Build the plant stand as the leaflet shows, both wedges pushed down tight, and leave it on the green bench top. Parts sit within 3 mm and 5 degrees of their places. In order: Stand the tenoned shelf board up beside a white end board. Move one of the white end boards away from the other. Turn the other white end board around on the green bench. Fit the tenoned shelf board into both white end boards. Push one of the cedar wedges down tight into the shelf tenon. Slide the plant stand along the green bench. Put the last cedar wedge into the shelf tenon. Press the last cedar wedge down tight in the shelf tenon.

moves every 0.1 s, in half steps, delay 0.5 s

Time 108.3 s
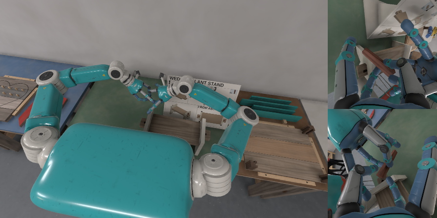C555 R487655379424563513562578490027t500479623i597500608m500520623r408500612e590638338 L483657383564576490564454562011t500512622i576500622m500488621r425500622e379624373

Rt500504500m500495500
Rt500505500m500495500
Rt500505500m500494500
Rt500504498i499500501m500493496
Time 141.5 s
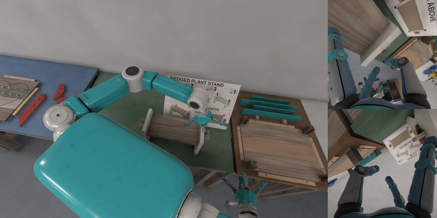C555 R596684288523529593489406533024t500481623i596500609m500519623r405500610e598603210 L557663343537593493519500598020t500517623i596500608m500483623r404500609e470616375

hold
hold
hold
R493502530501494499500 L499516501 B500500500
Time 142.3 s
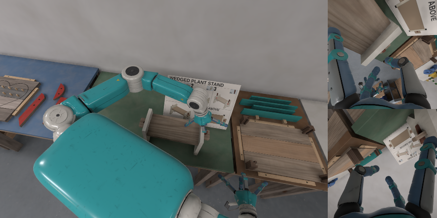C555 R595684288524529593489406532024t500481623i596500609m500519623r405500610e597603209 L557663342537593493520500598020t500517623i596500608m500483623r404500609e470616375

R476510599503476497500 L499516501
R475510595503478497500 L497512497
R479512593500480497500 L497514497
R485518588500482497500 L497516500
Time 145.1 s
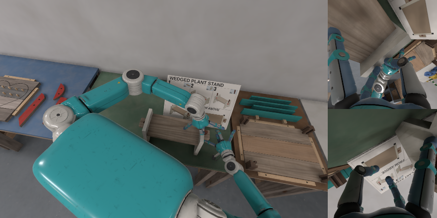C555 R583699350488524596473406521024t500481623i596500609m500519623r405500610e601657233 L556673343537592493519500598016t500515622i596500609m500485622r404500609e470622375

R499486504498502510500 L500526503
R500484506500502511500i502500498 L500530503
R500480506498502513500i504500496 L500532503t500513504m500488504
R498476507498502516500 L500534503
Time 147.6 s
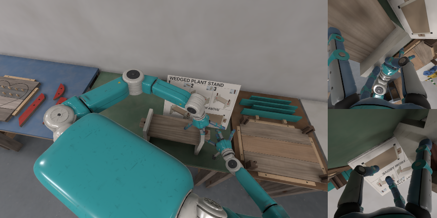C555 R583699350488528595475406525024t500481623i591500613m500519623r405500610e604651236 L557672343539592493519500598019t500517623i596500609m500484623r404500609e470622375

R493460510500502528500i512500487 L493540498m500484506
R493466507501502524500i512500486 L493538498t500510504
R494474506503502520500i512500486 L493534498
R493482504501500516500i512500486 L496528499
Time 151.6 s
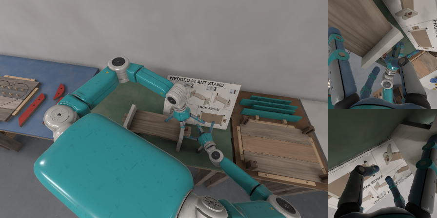C555 R555700360471526592470406517024t500481623i600500605m500519623r405500610e603655254 L530665349528596495520500598020t500517623i596500608m500483623r404500609e452616389

R450498518500492500500i503500494 L455502511500502506500
R453498518500494500500i503500495 L457502511501500504500
R460498514500494500500i503500495 L463500508501500504500
R470496510500496500500i503500495 L472500505
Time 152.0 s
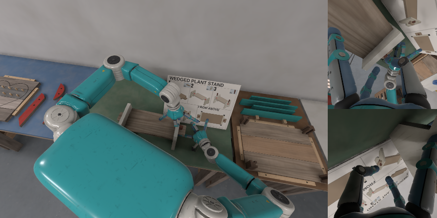C555 R546700364465525590469406514024t500481623i600500604m500519623r405500610e601656262 L521666351525597495521500598020t500517623i596500608m500483623r404500609e445615393

R479496507500498500500i502500495 L480500503500502503500
R486498505i502500495 L489498503
R491498503500500500500i502500496 L493498501
Ri502500496
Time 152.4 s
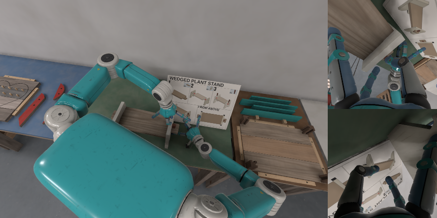C555 R535700368459525588469406512024t500481623i601500603m500519623r405500610e599657270 L512667354522597495521500598020t500517623i596500608m500483623r404500609e438615395

Ri502500496
Ri502500496
Ri502500496
Ri501500497
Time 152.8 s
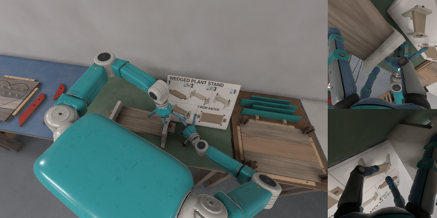C555 R532700370457525587468406512024t500481623i602500603m500519623r405500610e598657272 L508668355520598495522500598020t500517623i596500608m500483623r404500609e436615396

R507496493501500501500t500491500i501500497m500509500 L500502497
R523494483503496503500t500484500i501500497m500516500 L500512497
R522490476507488502500i499500501 L501518496
R503488477513478502500i498500502 L503518494
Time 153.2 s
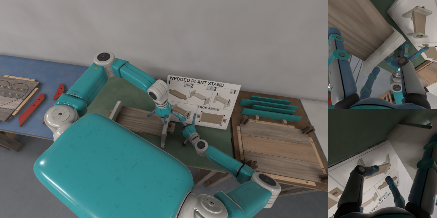C555 R532700370457525587468406512024t500481623i601500603m500519623r405500610e598657273 L508668355520598495522500598020t500517623i596500608m500483623r404500609e436615396

R489488480514472503500i498500502m500504500e432614419 L501514496
R488492479514470503500i499500501e422604437
R486488480517468503500 L499500499
R485486481517468503500
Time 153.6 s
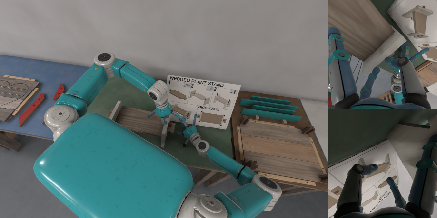C555 R534699367454524586469406510044t500471623i600500604m500528623r405500610e599660265 L508670355520598495522500598020t500517623i596500608m500483623r404500609e436617396

R482484481517468503500i501500499
R480484480518466504500
R480486480517466506500
R480486483516466504500
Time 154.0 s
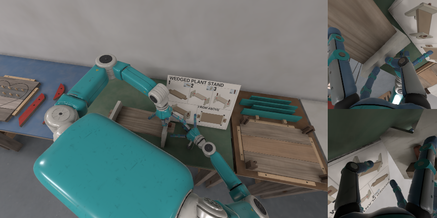C555 R532697363439516578470405496055t500466623i596500609m500534623r405500610e588677254 L509672354520598495522500598020t500517623i596500608m500483623r404500609e437618396

R480486483517468503500
R480486483517468503500
R479488484514472503500
R472490491510478502500
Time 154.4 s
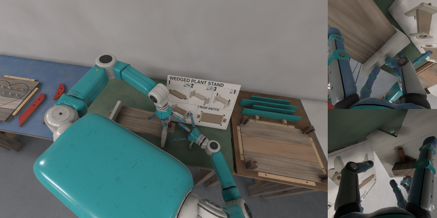C555 R529695359422505562476406477055t500466623i596500609m500535623r405500610e580684254 L509672355520598495522500598020t500517623i596500608m500483623r404500609e437618396

R472494497504488501500e497498520
hold
R499498499500498500500
hold
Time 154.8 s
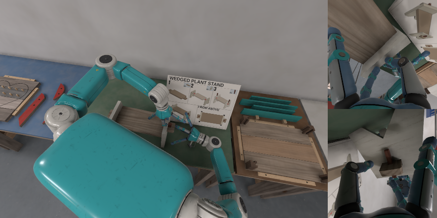C555 R524692354408495539488409460055t500466623i596500609m500535623r405500610e577685262 L509672355520598495522500598020t500517623i596500608m500483623r404500609e437618396

R499498499
hold
hold
R497498497
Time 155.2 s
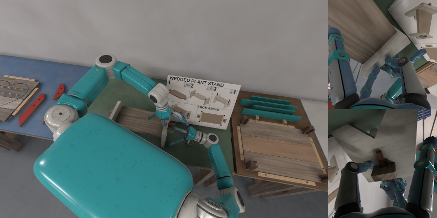C555 R519691354406493532492411456055t500466623i596500609m500535623r405500610e576685265 L509672355520598495522500598020t500517623i596500608m500483623r404500609e437618396

hold
hold
hold
R483498500500498500500 L501502499t500501501
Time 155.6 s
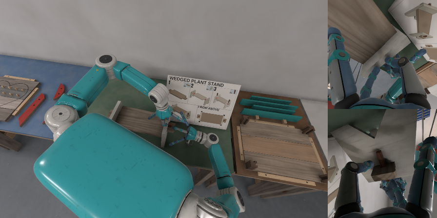C555 R520691353405493531492411456055t500466623i596500609m500535623r405500610e576685265 L509672355520598495522500598020t500517623i596500608m500483623r404500609e437618396

R469498502 L501506499
R469496502497498500500 L499510499
R477496503 L499514499
R489498500 L499518499
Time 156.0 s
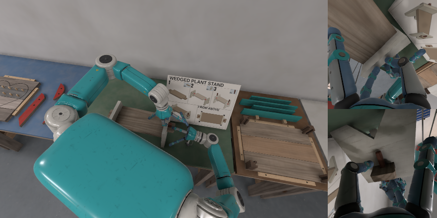C555 R519691353405493531492411456055t500466623i596500609m500535623r405500610e576685265 L509672355520598495522500598020t500517623i596500608m500483623r404500609e437618396

L499520499t500502501
L499524499m500500501
L499528499t500503501
Rt500499501 L499530499
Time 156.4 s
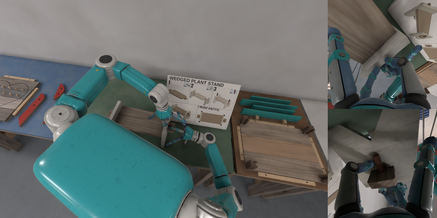C555 R514691354405493530493410457055t500466623i596500609m500535623r405500610e574686266 L509673355521598496522500598019t500516623i596500608m500483623r404500609e437619396

R497498500499498501500 L499534499
R496498501494498503500 L499534499t500502502m500500502
R501500501500500500500 L501498501500500500500t500502503
hold
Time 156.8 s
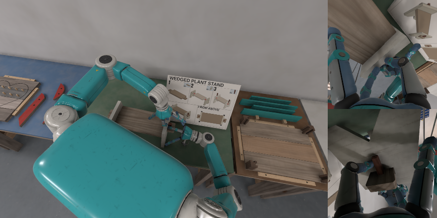C555 R513691354405494530492410457055t500466623i596500609m500535623r405500610e574686266 L509673355521598496522499598019t500516622i596500608m500483622r404500609e437619396

R500496500 L501502501m500499502
Lt500501500m500500501
Lt500500499m500499500
Rt500501499 Lt500499499
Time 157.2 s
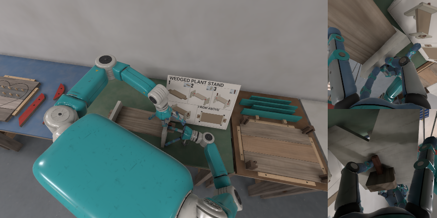C555 R514691354405494530492409458055t500466623i596500609m500535623r405500610e574686266 L509673354521598496522499598019t500517622i596500608m500484622r404500609e437619396

L499500499
R499498499499500501500 L499500499
R500498500496500501500 L499504499t500499500
R499496501493500501500 L499508499t500499500
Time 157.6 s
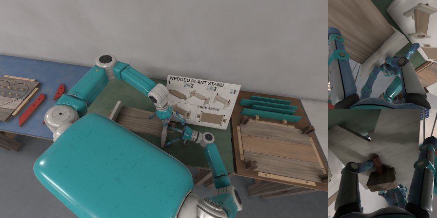C555 R514691354405494530492410457056t500465624i596500609m500535623r405500610e574686266 L509672355522598496522499598020t500518624i596500608m500484624r404500609e437619396

R499496501493500501500 L499512499
R500498500494500503500 L499514499t500499500m500498501
R499498499493500501500 L499516499
R499498499490500501500 L499518499t500499500
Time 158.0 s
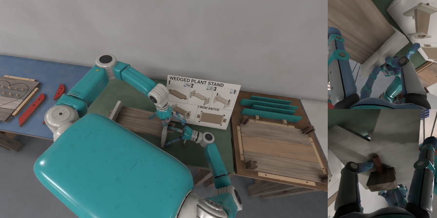C555 R514691354405494530493410458055t500466623i596500609m500535623r405500610e574686266 L510672355522598496522499598020t500517623i596500608m500484623r404500609e437619396

R500498500489500503500t500500501
R499498501490500504500 L499520499t500499500
R499498501491500503500t500499501
R497498500493500501500
